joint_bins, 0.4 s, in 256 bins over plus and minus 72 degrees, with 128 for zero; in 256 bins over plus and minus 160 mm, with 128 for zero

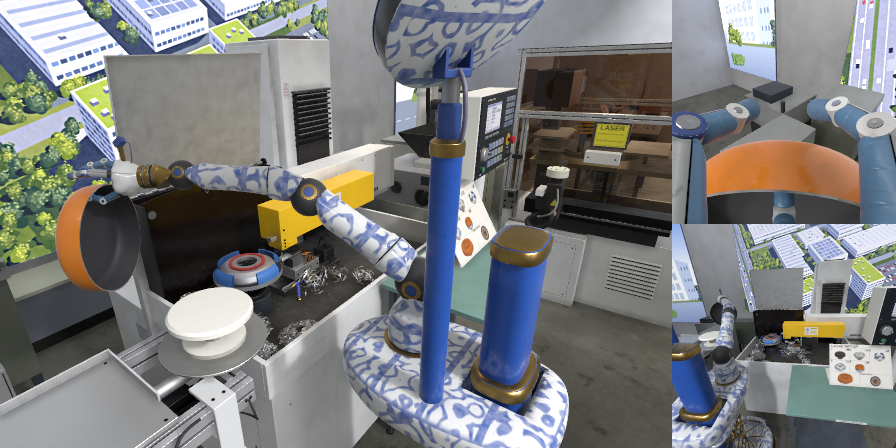R joints -10 52 46 41 -9 7 94, 783 426 688, 75 66 0, 58 -65 -50, 48, tips 0 -32 146, 28 16 146, -27 16 146. Torso joints 559. Base. Camera -340 787 947, 59 -71 -38, -78 -63 -4

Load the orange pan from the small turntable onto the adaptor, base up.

128 128 128 127 128 128 128 59 128 128 128 128 128 128 128 128 128 128 132 128 128
